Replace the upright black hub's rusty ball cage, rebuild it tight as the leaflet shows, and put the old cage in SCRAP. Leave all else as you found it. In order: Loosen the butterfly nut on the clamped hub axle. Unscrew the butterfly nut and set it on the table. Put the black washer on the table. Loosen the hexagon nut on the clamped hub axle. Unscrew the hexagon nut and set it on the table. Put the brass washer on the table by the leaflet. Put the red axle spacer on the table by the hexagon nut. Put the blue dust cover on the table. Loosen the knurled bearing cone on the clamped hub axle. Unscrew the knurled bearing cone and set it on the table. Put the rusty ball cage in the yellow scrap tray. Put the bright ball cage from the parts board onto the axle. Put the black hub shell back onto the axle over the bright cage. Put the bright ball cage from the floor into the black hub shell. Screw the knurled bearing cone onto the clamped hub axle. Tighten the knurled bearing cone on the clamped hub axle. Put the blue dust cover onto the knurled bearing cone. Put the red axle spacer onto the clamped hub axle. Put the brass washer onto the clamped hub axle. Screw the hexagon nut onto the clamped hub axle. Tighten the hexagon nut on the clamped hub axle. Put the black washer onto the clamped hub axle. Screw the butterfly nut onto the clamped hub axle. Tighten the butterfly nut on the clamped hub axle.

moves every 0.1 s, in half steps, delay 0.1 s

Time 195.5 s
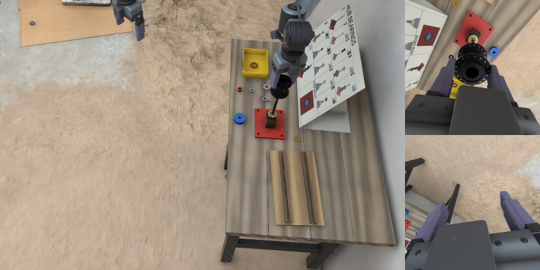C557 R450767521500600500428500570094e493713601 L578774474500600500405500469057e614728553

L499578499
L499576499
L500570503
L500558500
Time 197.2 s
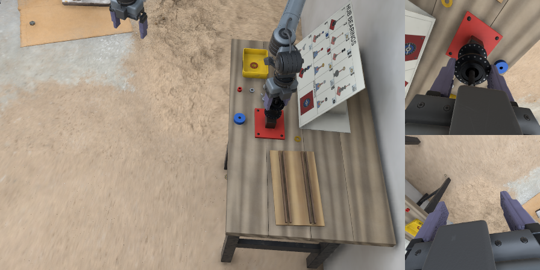C557 R450767521500600500406500534094e493713601 L577803474500600500405500469057e598728557

R500500500500398500500
R500500500500396500500
R500500500500396500500
R500500500500398500500
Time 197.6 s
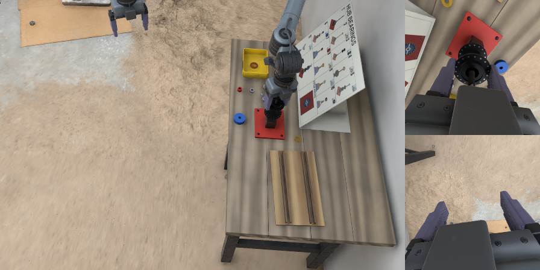C557 R450767521499600500410499456094e491712601 L577803474500600500405500469057e598728557

R500498500501398499500
R500498500501396499500
R501500499500396500500
R500502500500398500500
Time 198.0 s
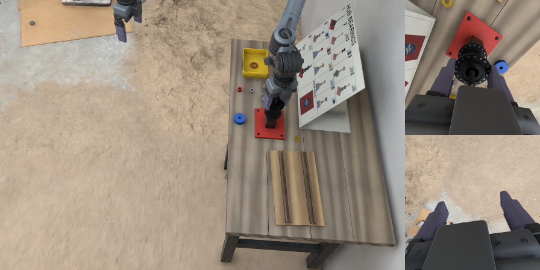C557 R450767521500600500468500405094e487708598 L577803474500600500405500469057e598728557

R500500500500398500500
R499498501500404500500
R500500500500440497500
R500500500500480497500
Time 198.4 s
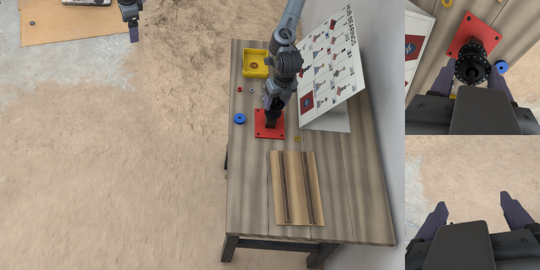C557 R450767521499600500539500408094e480703596 L577803474500600500405500469057e598728557

R500500500500498500500
hold
hold
hold
L501502501500500500517
